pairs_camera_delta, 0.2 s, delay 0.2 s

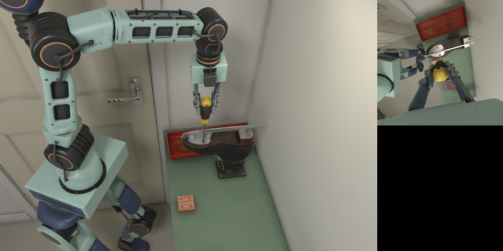R 52 -57 962, 0 66 75, 99 -8 7, 32. Base. Camera 1891, 0 -65 -76

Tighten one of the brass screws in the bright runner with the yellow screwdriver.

position x=+1 y=+2 z=+1 rotation rx=+0.0 ry=-24.4 rz=-28.6 grip=-31 | base forward=+0 left=+0 turn_left=+0.0
